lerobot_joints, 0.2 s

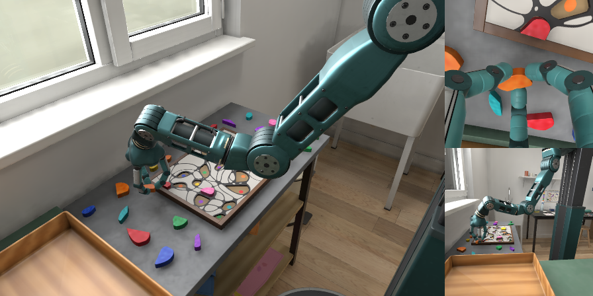R joints -23 25 80 -24 -73 -142, 553 156 838, 0 1 -100, -97 24 0, 19, tips 0 -17 153, 14 8 152, -17 10 153. Torso joints 692. Base. Camera -17 576 1447, 49 -65 -58, -80 -60 -1
{"j1.pos": -22.9, "j2.pos": 25.3, "j3.pos": 80.2, "j4.pos": -23.6, "j5.pos": -73.0, "j6.pos": -142.5, "grip.pos": 13, "thumb_x.pos": 0.0, "thumb_y.pos": -16.8, "thumb_z.pos": 152.8, "index_x.pos": 14.5, "index_y.pos": 8.3, "index_z.pos": 152.1, "middle_x.pos": -16.8, "middle_y.pos": 9.7, "middle_z.pos": 152.6, "t1.pos": 692.4, "forward.pos": 0.0, "left.pos": 0.0, "turn_left.pos": 0.0}

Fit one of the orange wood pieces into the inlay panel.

{"j1.pos": -18.2, "j2.pos": 19.3, "j3.pos": 90.7, "j4.pos": -20.8, "j5.pos": -75.7, "j6.pos": -148.1, "grip.pos": 3, "thumb_x.pos": 0.0, "thumb_y.pos": -12.7, "thumb_z.pos": 150.8, "index_x.pos": 11.7, "index_y.pos": 7.1, "index_z.pos": 150.2, "middle_x.pos": -11.3, "middle_y.pos": 6.0, "middle_z.pos": 150.6, "t1.pos": 692.4, "forward.pos": 0.0, "left.pos": 0.0, "turn_left.pos": 0.0}
